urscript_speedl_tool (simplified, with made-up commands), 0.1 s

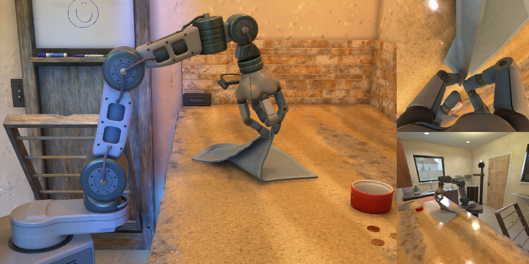R 176 327 1186, 29 96 4, 94 -30 15, 2, tips 0 -8 156, 20 0 125, 0 13 157, -20 0 125. Camera 1526, 0 27 96, 100 0 0

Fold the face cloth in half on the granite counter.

speedl(in_tool([-0.032, 0.100, 0.088, -0.21, -0.04, -0.28]), a=5)
rq_move(255)
set_thumb([0.000, 0.000, 0.000])
set_index([0.000, 0.000, 0.000])
set_middle([0.000, 0.000, 0.000])
set_ring([0.000, 0.000, 0.000])
